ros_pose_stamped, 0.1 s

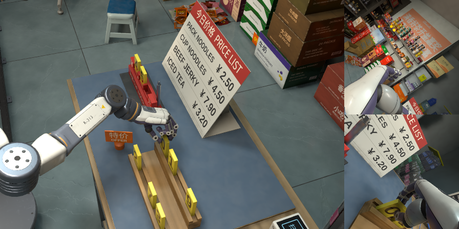R 586 -529 127, 12 -40 -91, 93 -27 24, 19, tips 15 29 124, 24 63 125, 7 63 125, -10 41 66, -21 39 59. L 512 87 385, 71 -70 12, -70 -71 -5, 96, tips 15 12 123, 21 -106 124, 4 -106 125, -13 -107 122, -28 -104 102. Camera 113 -1129 1069, 43 52 -74, 80 -59 5
right_pose: {position: {x: 0.5864, y: -0.5293, z: 0.1271}, orientation: {x: 0.793, y: 0.570, z: -0.068, w: 0.202}}
right_gripper: {position: 0.0185}
right_thumb: {thumb_x: 0.0151, thumb_y: 0.0294, thumb_z: 0.1243}
right_index: {index_x: 0.0238, index_y: 0.0630, index_z: 0.1255}
right_middle: {middle_x: 0.0066, middle_y: 0.0629, middle_z: 0.1253}
right_ring: {ring_x: -0.0097, ring_y: 0.0406, ring_z: 0.0658}
right_little: {little_x: -0.0210, little_y: 0.0387, little_z: 0.0591}
left_pose: {position: {x: 0.5121, y: 0.0866, z: 0.3854}, orientation: {x: 0.608, y: -0.268, z: 0.698, w: 0.267}}
left_gripper: {position: 0.0960}
left_thumb: {thumb_x: 0.0151, thumb_y: 0.0120, thumb_z: 0.1231}
left_index: {index_x: 0.0211, index_y: -0.1056, index_z: 0.1242}
left_middle: {middle_x: 0.0039, middle_y: -0.1062, middle_z: 0.1253}
left_ring: {ring_x: -0.0126, ring_y: -0.1069, ring_z: 0.1215}
left_little: {little_x: -0.0282, little_y: -0.1044, little_z: 0.1022}

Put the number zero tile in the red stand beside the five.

right_pose: {position: {x: 0.5867, y: -0.5287, z: 0.1210}, orientation: {x: 0.793, y: 0.571, z: -0.068, w: 0.202}}
right_gripper: {position: 0.0105}
right_thumb: {thumb_x: 0.0151, thumb_y: 0.0334, thumb_z: 0.1243}
right_index: {index_x: 0.0238, index_y: 0.0580, index_z: 0.1255}
right_middle: {middle_x: 0.0066, middle_y: 0.0579, middle_z: 0.1253}
right_ring: {ring_x: -0.0098, ring_y: 0.0406, ring_z: 0.0660}
right_little: {little_x: -0.0207, little_y: 0.0388, little_z: 0.0591}
left_pose: {position: {x: 0.5119, y: 0.0867, z: 0.3855}, orientation: {x: 0.608, y: -0.268, z: 0.698, w: 0.267}}
